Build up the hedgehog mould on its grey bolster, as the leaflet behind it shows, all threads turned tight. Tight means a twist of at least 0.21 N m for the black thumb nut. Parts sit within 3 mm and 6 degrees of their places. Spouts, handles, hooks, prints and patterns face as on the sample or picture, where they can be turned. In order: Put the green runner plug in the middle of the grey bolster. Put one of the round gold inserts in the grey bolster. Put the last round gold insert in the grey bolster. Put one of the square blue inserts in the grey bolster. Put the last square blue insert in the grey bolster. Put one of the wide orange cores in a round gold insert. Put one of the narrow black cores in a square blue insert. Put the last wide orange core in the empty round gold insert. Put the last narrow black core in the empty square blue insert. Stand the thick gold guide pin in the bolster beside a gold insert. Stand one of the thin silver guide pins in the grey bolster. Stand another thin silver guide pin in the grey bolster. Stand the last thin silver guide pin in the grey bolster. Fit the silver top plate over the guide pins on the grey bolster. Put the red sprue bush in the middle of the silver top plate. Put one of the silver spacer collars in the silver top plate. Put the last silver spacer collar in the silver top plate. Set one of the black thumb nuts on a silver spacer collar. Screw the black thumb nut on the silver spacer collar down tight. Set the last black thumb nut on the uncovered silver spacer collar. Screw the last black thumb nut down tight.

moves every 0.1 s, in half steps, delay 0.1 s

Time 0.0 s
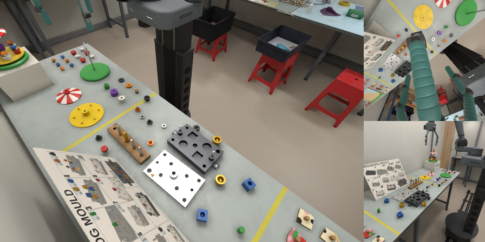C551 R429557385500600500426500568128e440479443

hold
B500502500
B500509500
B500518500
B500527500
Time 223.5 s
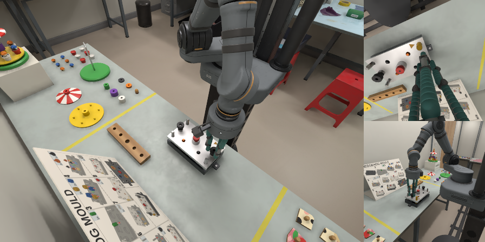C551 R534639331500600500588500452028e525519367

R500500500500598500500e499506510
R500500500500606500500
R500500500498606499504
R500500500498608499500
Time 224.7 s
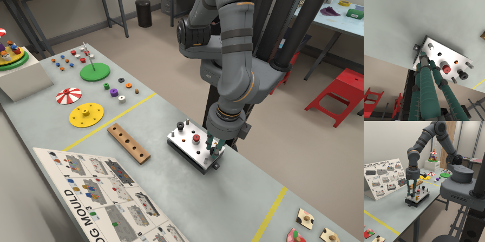C551 R535639331499600500403499475028e525523371

R500500500498608499500
R500500500497608500500
R500500500497608500500e502512513
R500500500498608499500
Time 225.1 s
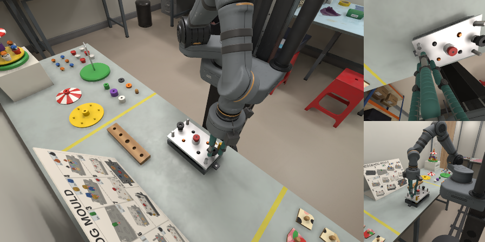C551 R535639331499600500415499553028e525524372

R500500500497610497500
R500500500497610500500
R500500500498608499500
R500500500498606499500
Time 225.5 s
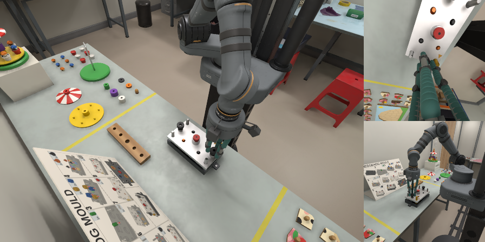C551 R535639331500600500481500598028e525526374

R500500500498608499500
R500500500498608499500e502510510
R500500500498608499500
R500500500498608499500
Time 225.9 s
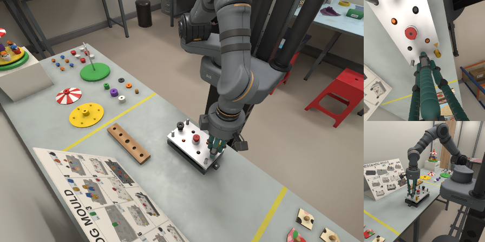C551 R535640331499600500558501582028e526528376

R500500500498604499500
R500500500498590499500
R500500500498566499510e502508510
R500500500500518500506
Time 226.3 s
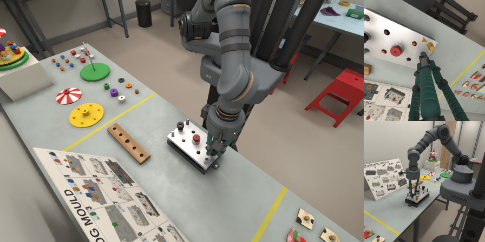C551 R535640331499600500596501529029e526529377

R500500500500468500500
R500500497500426500500
R500500500500402500500
R500500500500392500500
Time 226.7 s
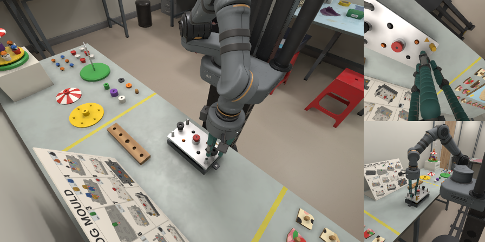C551 R535640331500600500573501568034e526528376

R500500500500390500500
R500500500499390502500
R500500500500390503500e501494498
R500500500502392501500
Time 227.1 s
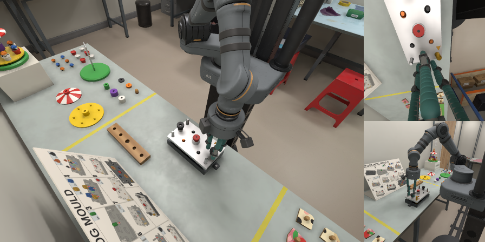C551 R535640331499600499499501600034e526526375

R500500500502392501500
R500500500500390500500
R500500500500390500500
R500500500502392501500
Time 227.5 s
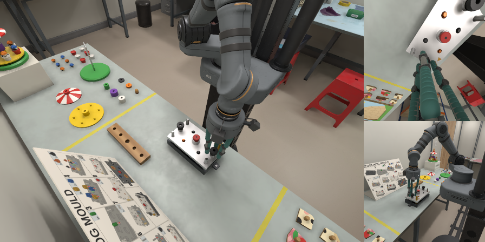C551 R535640331500600499426501567034e525524373

R500500500502390501500
R500500500502390501500
R500500500502392501500e501500496
R500500500500392500500
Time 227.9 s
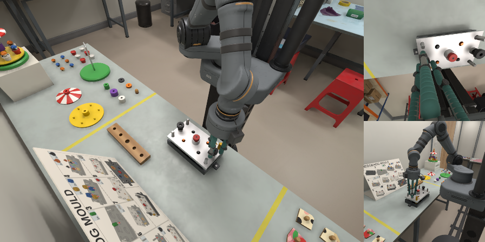C551 R535640331499600500400499492034e525523371

R500500500500392500500
R500502500502390501500
R500500500500390503500
R500500500499390502500
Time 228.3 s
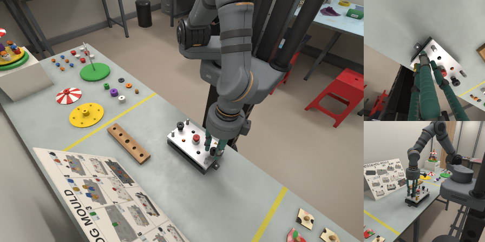C551 R535640331499600499438499421034e525522370

R500500500500390500500
R500500500502392501500
R500500500502390501500
R500500500500392503500e503500497
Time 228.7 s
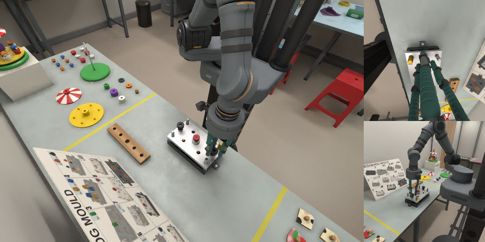C551 R535640331500600499516499401034e525520368

R500500500500390503500
R500500500502390501500
R500500500502394501485
R500500500500416500500
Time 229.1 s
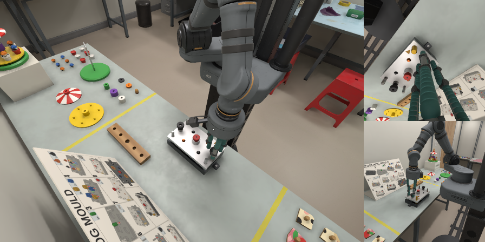C551 R535640331499600500582500443034e525520367

R500500500500440500500
R500500500500468500500
hold
hold
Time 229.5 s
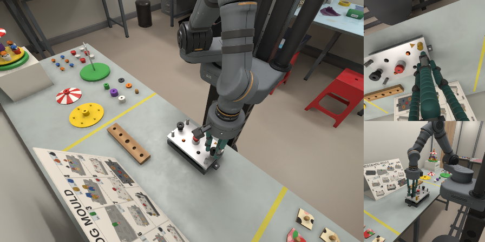C551 R535640331500600500595500469029e525519367

hold
hold
R500500500500528500500
R500500500500556500500
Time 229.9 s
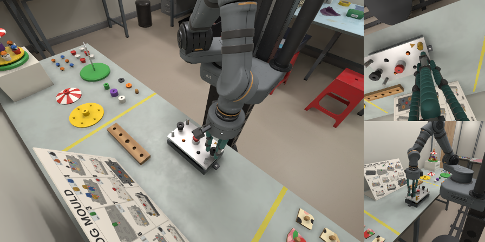C551 R535640331500600499592500461029e525519367

R500500500500582500500e499506510
R500500500500598500500
R500500500498606499500
R500500500498608499500
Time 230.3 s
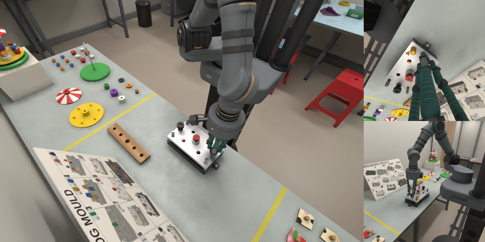C551 R535640331499600500546500411029e525521368

R500500500498608499500
R500500500498606499500
R500500500498608499500
R500500500498608499500e498506511
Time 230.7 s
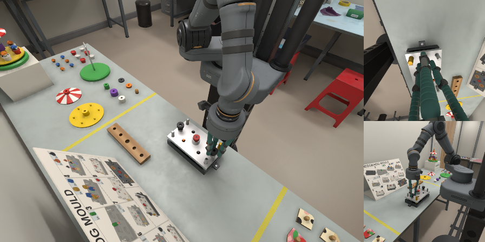C551 R535640331499600500478500402029e525521368

R500500500498608499500
R500500500498608499500
R500500500498608499500
R500500500497608500500
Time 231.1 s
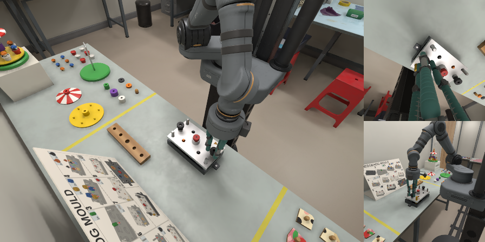C551 R534640331499600500409500458029e525523370

R500500500497606500500e501508514
R500500500498606499500
R500500500498608499500
R500500500498608499500
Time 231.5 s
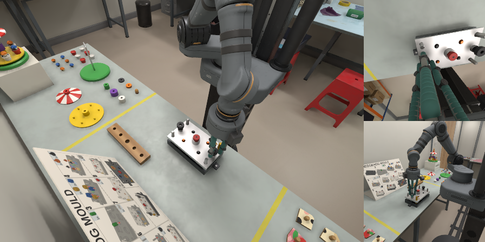C551 R535640331499600500407499537028e525524372

R500500500498608499500
R500500500498608499500
R500500500497608500500
R500500500497608500500e504512514
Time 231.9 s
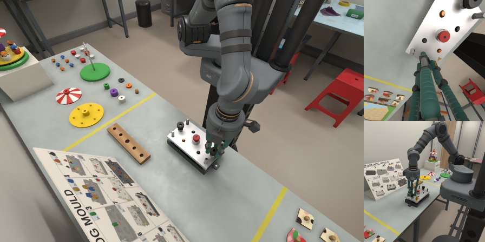C551 R535640331499600500463500593028e525525373

R500500500498606499500
R500500500498602499500
R500500500498584499500
R500500500500562500500
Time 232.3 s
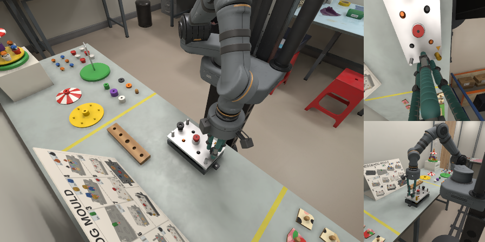C551 R535640331500600499533501594028e526527375

R500500500500552500500
R500500500500548500500
R500500500500538500500
R500500500500488500500
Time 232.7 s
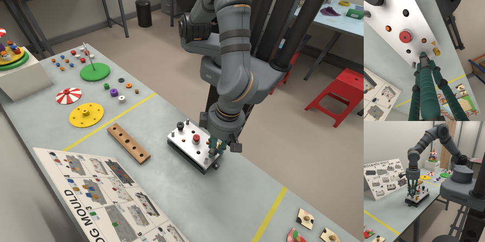C551 R535640331499600500561501579028e526528375

hold
hold
hold
hold
R500500500500496500510
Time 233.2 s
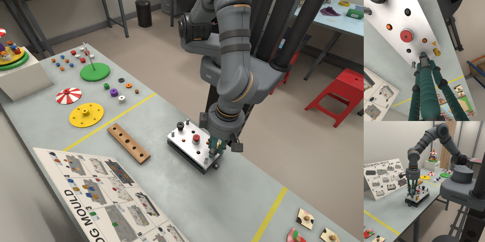C551 R535640331500600500553501585028e526528375

R500500500500496500507
hold
hold
hold
hold
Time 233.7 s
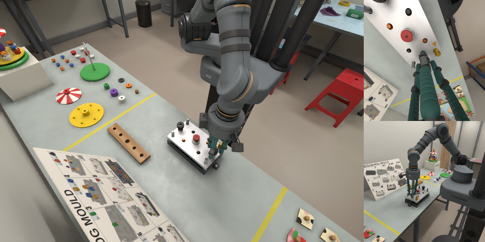C551 R535640331500600500552501585035e526527375

R500476500
R500450500500500500535
R500420500
R499404502
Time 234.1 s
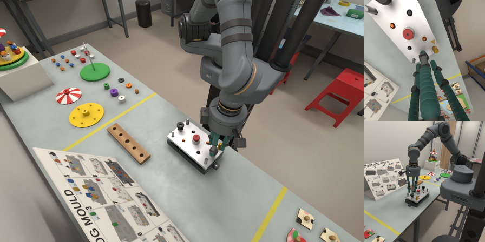C551 R535630331500600499552501585039e525522379

R500414500
R500440500
R500468500
hold
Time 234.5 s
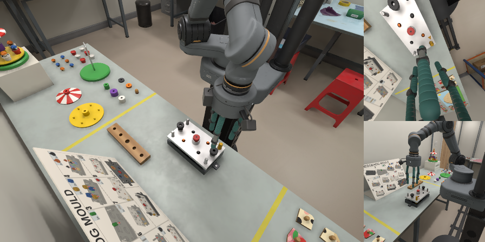C551 R535616331500600499552501585070e523517384

hold
hold
hold
hold
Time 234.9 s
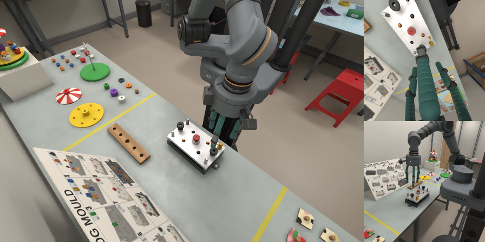C551 R534616331500600500552501585070e523517384

hold
hold
hold
hold
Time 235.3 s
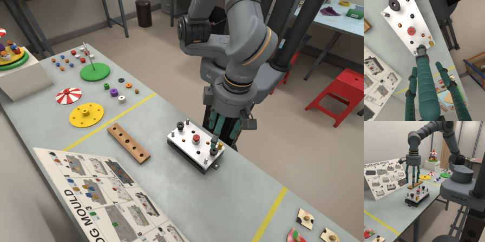C551 R534616331500600500552501585070e523517384

hold
hold
hold
hold
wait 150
done
